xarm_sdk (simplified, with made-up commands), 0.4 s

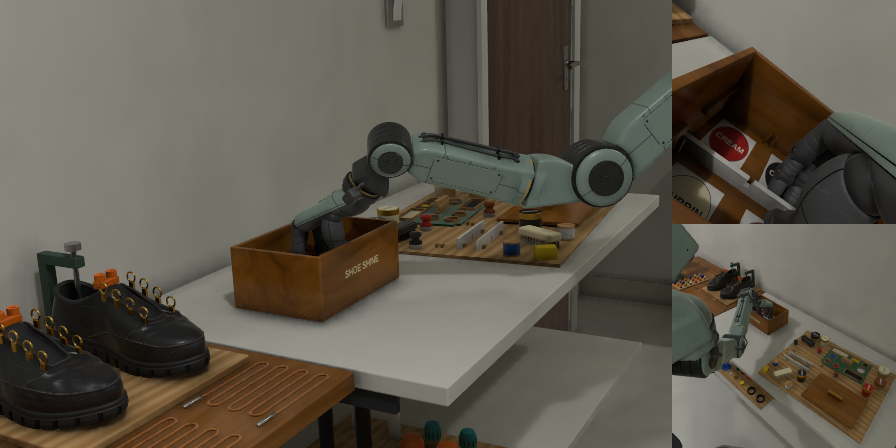R 770 344 32, 6 -1 -100, 99 -12 6, 11, tips 20 41 148, 30 71 150, 9 72 150, -14 52 67. Base. Camera 85 1625 481, 44 -87 -24, -90 -44 -5
arm.set_servo_cartesian([770.5, 343.6, 31.8, 176.5, 0.3, 83.3])
arm.set_gripper_position(84)
arm.move_thumb(19.9, 41.0, 148.0)
arm.move_index(30.2, 71.4, 150.0)
arm.move_middle(8.7, 71.6, 149.5)
arm.move_ring(-14.2, 51.5, 67.1)
base.move(0.0, 0.0, 0.0)

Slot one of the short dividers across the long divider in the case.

arm.set_servo_cartesian([768.7, 338.6, 77.4, 176.4, 0.3, 83.3])
arm.set_gripper_position(92)
arm.move_thumb(20.0, 40.4, 148.1)
arm.move_index(30.2, 72.3, 150.0)
arm.move_middle(8.7, 71.5, 149.0)
arm.move_ring(-13.7, 50.0, 74.2)
